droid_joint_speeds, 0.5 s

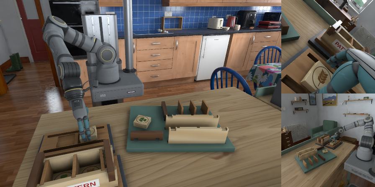R joints 85 56 76 115 -75 29 30, 498 -120 62, 0 11 -99, 100 0 0, 71, tips 13 -2 105, 18 82 106, 3 81 106. Torso joints 523. Base. Camera 1011 -69 444, -86 24 -45, 27 96 0

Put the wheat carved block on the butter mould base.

[-0.03, 0.00, -0.07, 0.00, -0.05, -0.05, 0.04, 0.34, 0.000, 0.006, 0.000, 0.000, -0.004, 0.000, 0.000, -0.008, -0.002, 0.000, 0.000, 0.000, 0.000]
